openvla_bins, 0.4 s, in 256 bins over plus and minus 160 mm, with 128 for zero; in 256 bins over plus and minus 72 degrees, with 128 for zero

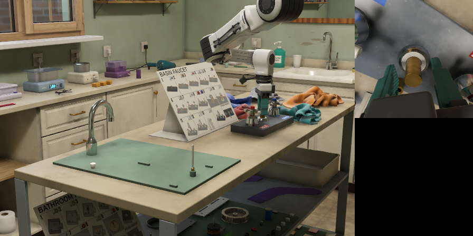R 363 -30 2141, 1 97 24, 7 24 -97, 48. Base. Camera 529, 0 -97 -23

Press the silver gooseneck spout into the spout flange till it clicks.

110 86 107 128 119 126 127 128 128 128
